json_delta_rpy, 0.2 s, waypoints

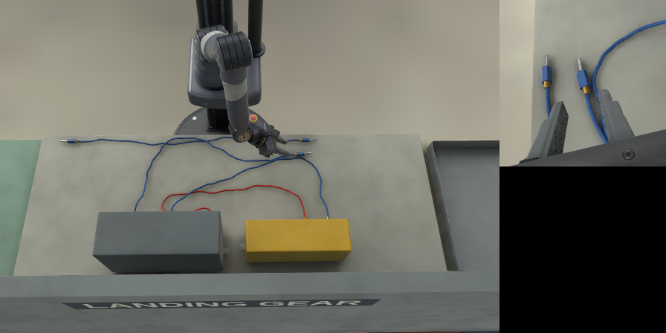R 355 263 70, -6 73 -68, 100 7 -1, 36. Base. Camera 1144 110 1547, -43 1 -90, 1 100 1

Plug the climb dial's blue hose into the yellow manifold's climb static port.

{"arm": {"position": {"x": -2.0, "y": 3.7, "z": -2.1}, "rotation": {"roll": 0.1, "pitch": 0.0, "yaw": 0.6}}, "base": {"forward": -0.1, "left": 0.0, "turn_left": 0.0}}
